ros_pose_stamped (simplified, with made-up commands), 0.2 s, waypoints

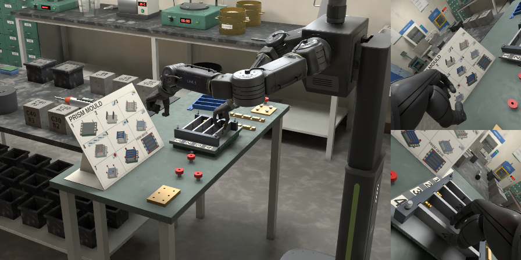R 493 -1 888, -2 0 -100, 100 0 -2, 17, tips 12 23 105, 18 53 106, 5 53 105, -9 35 48, -19 35 44. L 532 404 1081, 0 -1 -100, -97 26 0, 11, tips 14 -23 91, 14 -56 92, 6 -37 62, -8 -34 56, -18 -33 50. Base. Camera -427 1887 1815, 44 -80 -41, -88 -48 -1
right_pose: {position: {x: 0.4926, y: -0.0013, z: 0.8876}, orientation: {x: -0.707, y: -0.707, z: 0.007, w: 0.006}}
right_gripper: {position: 0.0169}
right_thumb: {thumb_x: 0.0119, thumb_y: 0.0232, thumb_z: 0.1048}
right_index: {index_x: 0.0183, index_y: 0.0527, index_z: 0.1056}
right_middle: {middle_x: 0.0051, middle_y: 0.0527, middle_z: 0.1051}
right_ring: {ring_x: -0.0088, ring_y: 0.0355, ring_z: 0.0477}
right_little: {little_x: -0.0185, little_y: 0.0346, little_z: 0.0439}
left_pose: {position: {x: 0.5325, y: 0.4044, z: 1.0806}, orientation: {x: 0.610, y: -0.792, z: 0.003, w: 0.002}}
left_gripper: {position: 0.0109}
left_thumb: {thumb_x: 0.0141, thumb_y: -0.0231, thumb_z: 0.0906}
left_index: {index_x: 0.0143, index_y: -0.0564, index_z: 0.0915}
left_middle: {middle_x: 0.0057, middle_y: -0.0369, middle_z: 0.0618}
left_ring: {ring_x: -0.0082, ring_y: -0.0339, ring_z: 0.0557}
left_little: {little_x: -0.0180, little_y: -0.0327, little_z: 0.0497}
base: {forward: 0.0000, left: 0.0000, turn_left: 0.000}

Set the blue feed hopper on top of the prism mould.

right_pose: {position: {x: 0.4923, y: -0.0021, z: 0.8946}, orientation: {x: -0.707, y: -0.707, z: 0.007, w: 0.007}}
right_gripper: {position: 0.0220}
right_thumb: {thumb_x: 0.0125, thumb_y: 0.0214, thumb_z: 0.1047}
right_index: {index_x: 0.0188, index_y: 0.0565, index_z: 0.1056}
right_middle: {middle_x: 0.0050, middle_y: 0.0562, middle_z: 0.1051}
right_ring: {ring_x: -0.0088, ring_y: 0.0344, ring_z: 0.0527}
right_little: {little_x: -0.0180, little_y: 0.0332, little_z: 0.0478}
left_pose: {position: {x: 0.5325, y: 0.4043, z: 1.0806}, orientation: {x: 0.610, y: -0.792, z: 0.002, w: 0.002}}
left_gripper: {position: 0.0112}
left_thumb: {thumb_x: 0.0142, thumb_y: -0.0232, thumb_z: 0.0906}
left_index: {index_x: 0.0143, index_y: -0.0566, index_z: 0.0916}
left_middle: {middle_x: 0.0057, middle_y: -0.0370, middle_z: 0.0619}
left_ring: {ring_x: -0.0082, ring_y: -0.0340, ring_z: 0.0553}
left_little: {little_x: -0.0178, little_y: -0.0327, little_z: 0.0498}
base: {forward: 0.0001, left: -0.0001, turn_left: 0.000}
